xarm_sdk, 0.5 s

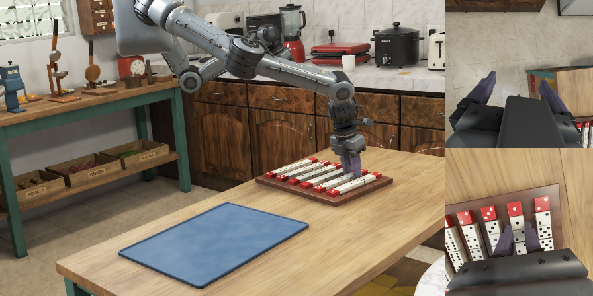R 569 -425 861, 18 11 -98, 48 -88 -1, 26. L 579 255 1057, 41 7 -91, 33 -94 7, 94. Base. Camera -57 -2026 1434, 14 95 -27, 98 -17 -8
right.set_servo_cartesian([569.4, -424.5, 860.9, -179.6, -12.3, 28.7])
right.set_gripper_position(234)
left.set_servo_cartesian([579.2, 255.3, 1057.1, 175.4, -24.3, 21.5])
left.set_gripper_position(850)
base.move(0.0, 0.0, 0.0)

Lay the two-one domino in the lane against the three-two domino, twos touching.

right.set_servo_cartesian([569.3, -424.6, 859.8, -179.5, -12.3, 28.7])
right.set_gripper_position(370)
left.set_servo_cartesian([579.6, 255.3, 1057.4, 175.4, -24.3, 21.5])
base.move(0.0, -0.1, 0.0)
